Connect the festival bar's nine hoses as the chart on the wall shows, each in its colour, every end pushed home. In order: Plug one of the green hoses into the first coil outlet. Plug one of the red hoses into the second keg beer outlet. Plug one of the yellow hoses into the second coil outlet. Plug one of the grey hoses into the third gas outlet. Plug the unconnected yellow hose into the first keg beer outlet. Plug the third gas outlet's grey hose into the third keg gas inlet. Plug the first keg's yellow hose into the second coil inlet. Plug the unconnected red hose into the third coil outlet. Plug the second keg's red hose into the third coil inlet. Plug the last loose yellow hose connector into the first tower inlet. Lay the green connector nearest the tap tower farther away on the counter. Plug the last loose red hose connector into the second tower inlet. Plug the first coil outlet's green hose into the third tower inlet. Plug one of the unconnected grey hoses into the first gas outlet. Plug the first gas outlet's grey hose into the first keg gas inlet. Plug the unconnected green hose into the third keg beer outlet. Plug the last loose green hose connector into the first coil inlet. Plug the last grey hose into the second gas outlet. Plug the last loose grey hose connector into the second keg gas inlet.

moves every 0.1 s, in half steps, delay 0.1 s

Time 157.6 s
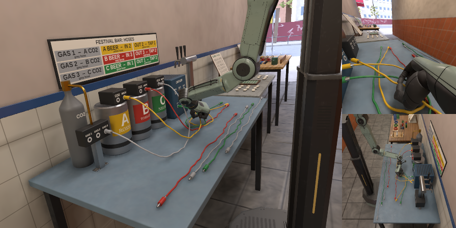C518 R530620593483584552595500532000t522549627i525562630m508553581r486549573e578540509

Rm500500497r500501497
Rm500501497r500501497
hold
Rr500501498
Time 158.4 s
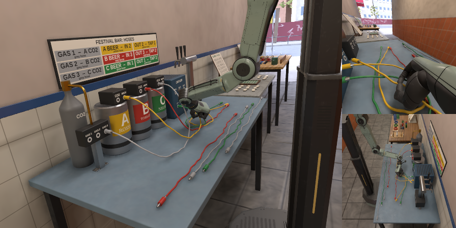C518 R530620593483584552595500532000t522549627i525562630m508554576r486552567e578540509

R502474496
R505462494
R507454493
R509446491
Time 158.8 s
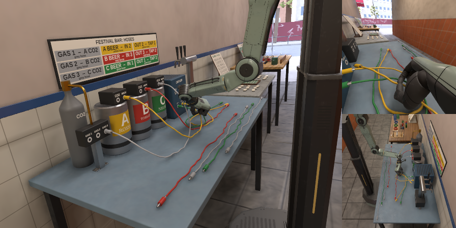C518 R531614592483584552595500532000t522549627i525562630m508554576r486552567e581540507

R510440490
R515440490502502499500
R516440488
R520442486503504500500
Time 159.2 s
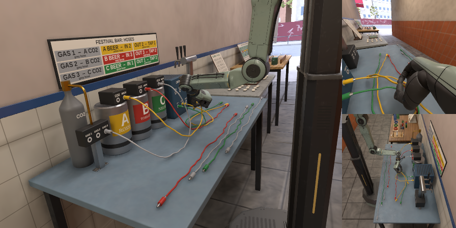C518 R534601590483584552595500531000t522549627i525562630m508554576r486552567e587541503

R523444484503506500500
R528448480503506500500
R531452478504506499500
R532464480504506499500
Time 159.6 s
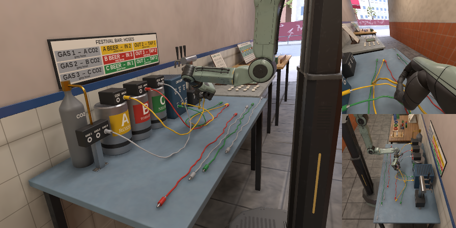C518 R539589586484583554596500528000t522549627i525562630m508554576r486552567e593541500

R528476485503504500500
R522488489
R516496491
hold
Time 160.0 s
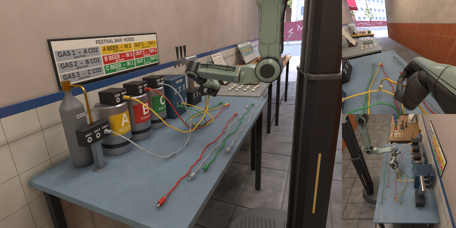C518 R545584582485582556597500525000t522549627i525562630m508554576r486552567e598541497

R502500499
hold
hold
hold
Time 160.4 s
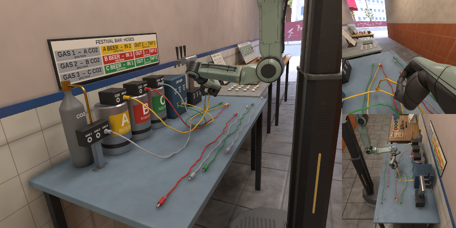C518 R546584582486582556597500525000t522549627i525562630m508554576r486552567e599541496

hold
hold
hold
hold
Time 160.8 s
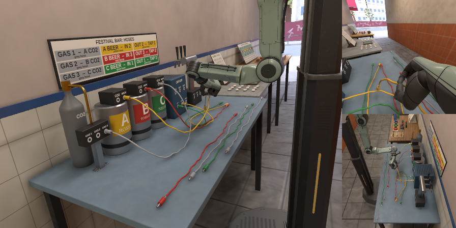C518 R546584582486582556597500525000t522549627i525562630m508554576r486552567e599541496

hold
hold
hold
hold
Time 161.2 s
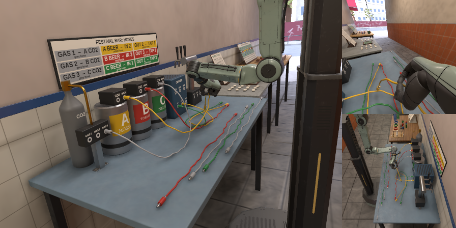C518 R546584582486582556597500525000t522549627i525562630m508554576r486552567e599541496

hold
hold
R509494499
R519486499
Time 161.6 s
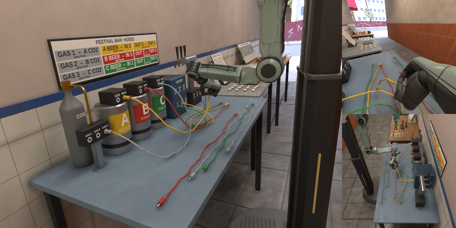C518 R546584582486582556597500525000t522549627i525562630m508554576r486552567e599541496

R532482497497504500500
R544480496493510500500
R554484496489514498500
R559490497486516498500
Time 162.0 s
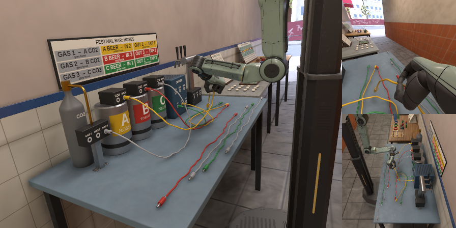C518 R554580581488584553598501521000t522549627i525562630m508554576r486552567e602541494

R562500497485516496500
R559508497485516496500
R554522496488516497500
R548534495490514497500i505479485
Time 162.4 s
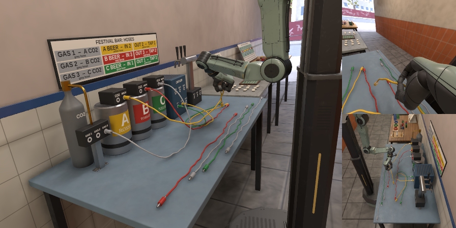C518 R567581580495590544600501509000t520550626i525563631m508554576r486552567e603541491

R531544495
R517546496499502498500t506518489
R503548493
R491548491
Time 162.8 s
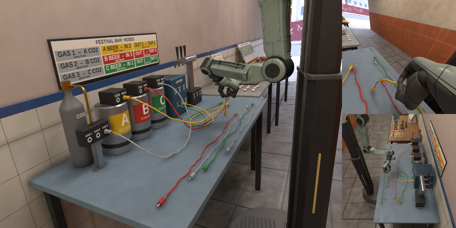C518 R574591579498591541600500504000t520550626i525563631m508554576r486552567e604540489

R482550486497500500500
R479552481496500501500
R475552476494502502500
R474550474493502500500
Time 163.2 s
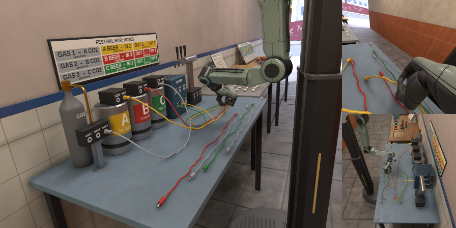C518 R570602576499592539600500504000t520550626i525563631m508554576r486552567e603541491

R471548474493502500500
R470548472493502500500
R471546469493500500500
R471544469491500501500
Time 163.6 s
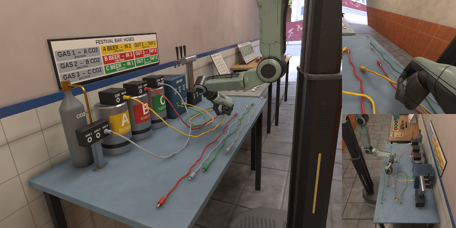C518 R563614569500594535600499502000t520550626i525563631m508554576r486552567e600541494

R471546469491502501500
R472544471494502502500
R477538475496500501500
R480530480496500501500
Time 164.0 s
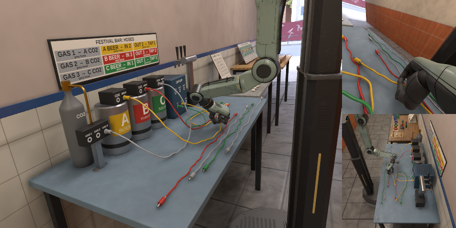C518 R557624562500595531600499501000t520550626i525562631m508554576r486552567e596541498

R485522486
R493514490
R497506495
R499502498
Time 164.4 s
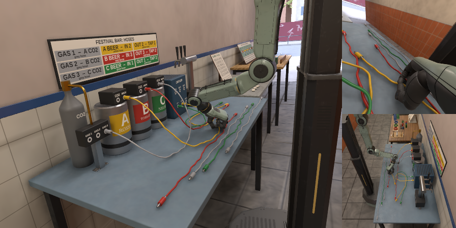C518 R555628559500595530600499501000t520550626i525562631m508553576r486552567e593541500

hold
hold
R499498498498504501500
R500496497496510501500
R500496497496514501500
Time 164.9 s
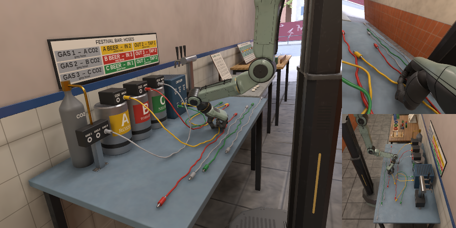C518 R555628559500596529600500498000t520550626i525562631m508553576r486552567e593541500

R500498497496518501500
R500500497496520501500
R499500498493520500500
R500500497493520500500
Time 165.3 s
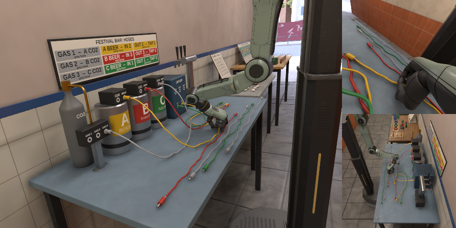C518 R555628558503597525599501485000t520550626i525562631m508553576r486552567e590541502

R500500497496518501500
R502502499496514501500
R502502496496508501500
R500502497497504500500
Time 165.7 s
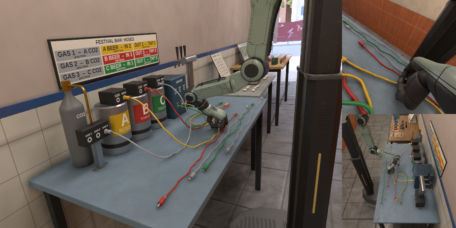C518 R555628558506598520596500473000t520550626i525562631m508553576r486552567e586541504

R500500500500502500500
R500500500
hold
R503498500
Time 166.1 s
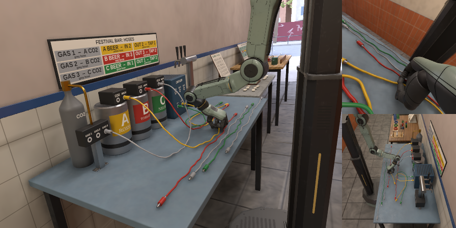C518 R555628557506598520596500471000t520550626i525562631m508553576r486552567e586541505

R507486503500496500500
R515472507497492500500
R526460509496488501500
R533454511496484501500
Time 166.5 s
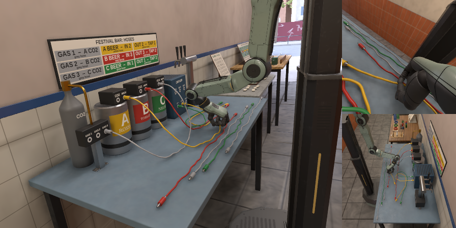C518 R557624558505598519597500476000t520550626i525562631m508553576r486552567e588541503

R540454508493482500500
R544458510493480500500
R547462508494480499500
R549464507494480499500
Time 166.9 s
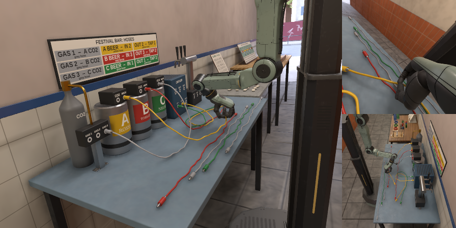C518 R566614560501599514599500489000t520550626i525562631m508553576r486552567e597541497

R553468506496484501500
R555472505497488500500
R547478504
R533484501
